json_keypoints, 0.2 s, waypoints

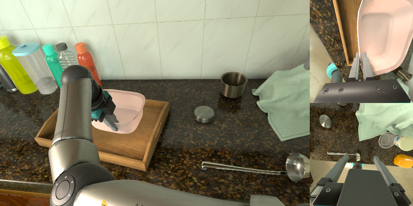R 462 -26 314, 0 0 -100, 0 -100 0, 80. L 389 545 142, 25 -10 -96, 96 -14 26, 7. Camera -19 311 609, 73 17 -66, 14 -99 -10
{"right": {"points": [461.7, -26.2, 434.3, 461.8, 23.9, 314.3, 461.6, -76.1, 314.3]}, "left": {"points": [359.7, 556.8, 257.8, 402.2, 543.3, 145.6, 376.3, 547.0, 138.6]}}

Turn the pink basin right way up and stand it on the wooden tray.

{"right": {"points": [461.6, -26.3, 434.4, 461.7, 23.8, 314.4, 461.5, -76.2, 314.4]}, "left": {"points": [358.3, 562.5, 227.5, 397.8, 549.2, 114.2, 373.1, 553.1, 108.1]}}
